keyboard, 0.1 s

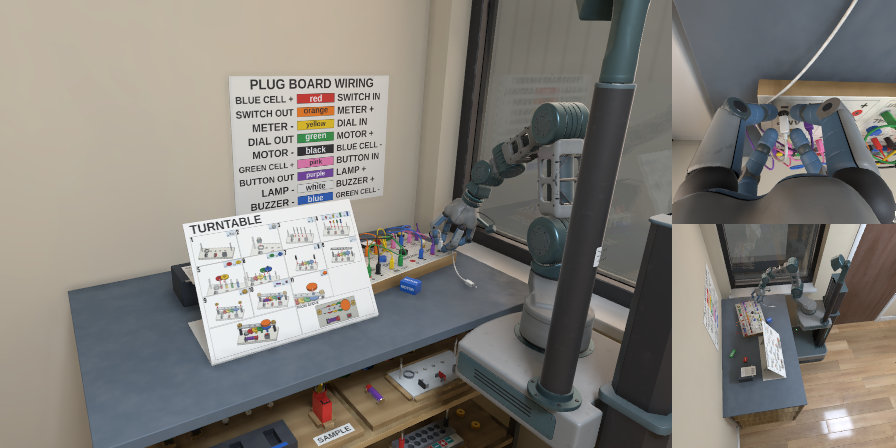R 346 543 1400, -35 91 24, -94 -35 -2, 31, tips 0 -25 158, 24 0 158, 0 25 157, -25 0 158. Base. Camera 610, 1 33 94, 100 -2 0

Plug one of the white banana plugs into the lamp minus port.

> a2 r1 w1 k4 e4 l4 x1
